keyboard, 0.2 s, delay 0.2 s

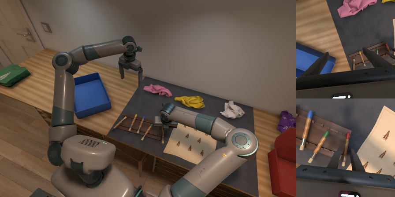R 126 888 519, 1 99 12, 100 0 -6, 34. L -88 693 782, 0 100 0, 85 0 -52, 128. Base. Camera 1820, 3 74 67, 100 -3 0

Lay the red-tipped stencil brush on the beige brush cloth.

R> x3
